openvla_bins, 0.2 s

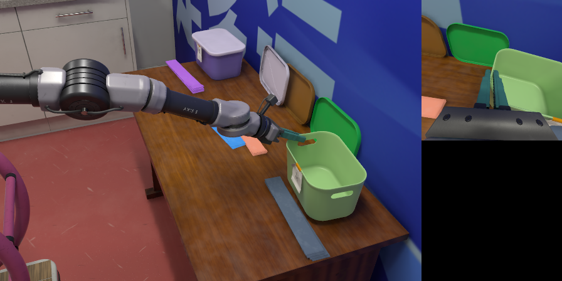R 263 -8 1264, 84 20 51, 37 48 -80, 6. Camera 1626, -1 -81 -59

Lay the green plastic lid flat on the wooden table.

123 122 124 128 116 120 0
